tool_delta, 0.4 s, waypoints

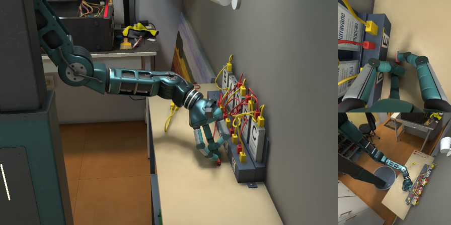R 136 660 965, 35 82 -45, -85 48 22, 18, tips 0 15 120, 13 8 151, -19 11 152. Base. Camera 688, 0 48 88, 100 0 0

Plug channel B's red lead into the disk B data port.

R508528490499500500503t500500500i503502502m499500500 B500500500
